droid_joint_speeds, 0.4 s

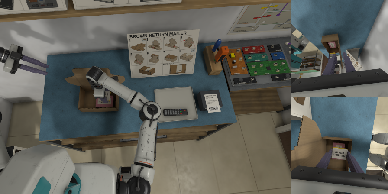R joints 85 14 -76 75 -99 102 -27, 520 -56 125, -1 -1 -100, -100 6 0, 59. L joints 99 27 -81 22 -53 104 -84, 615 234 276, -2 -71 -71, 100 -1 -3, 30. Torso joints 377. Base. Camera 122 -264 1141, 35 -2 -94, -3 -100 1

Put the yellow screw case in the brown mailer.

[0.10, -0.82, -0.09, -0.85, -0.05, -0.14, -0.17, 0.61, 0.00, 0.00, 0.00, 0.01, 0.00, 0.00, 0.00, 0.76, 0.000, 0.000, 0.000, 0.000]
